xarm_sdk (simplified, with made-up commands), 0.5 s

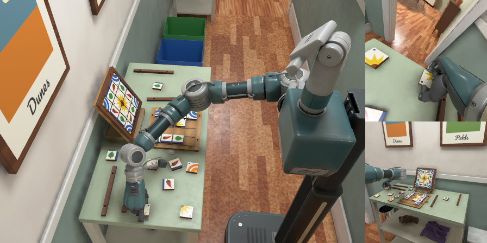R 548 162 14, -14 0 -99, -2 100 0, 24, tips 17 20 107, 16 74 107, 6 43 66, -10 40 59, -21 40 53. Base. Camera 357 698 1105, 7 -67 -74, -100 -9 0
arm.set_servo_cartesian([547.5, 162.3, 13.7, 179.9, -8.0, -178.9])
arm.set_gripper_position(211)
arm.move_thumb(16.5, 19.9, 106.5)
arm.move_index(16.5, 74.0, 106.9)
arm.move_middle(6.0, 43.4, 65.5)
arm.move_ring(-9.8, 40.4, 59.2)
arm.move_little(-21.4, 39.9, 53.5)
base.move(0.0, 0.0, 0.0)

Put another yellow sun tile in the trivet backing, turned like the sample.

arm.set_servo_cartesian([530.7, 84.6, 47.2, 179.8, -7.9, -199.6])
arm.set_gripper_position(81)
arm.move_thumb(16.5, 29.8, 104.2)
arm.move_index(17.7, 64.1, 103.9)
arm.move_middle(6.0, 44.4, 62.5)
arm.move_ring(-9.9, 42.0, 55.9)
arm.move_little(-21.6, 41.5, 50.6)
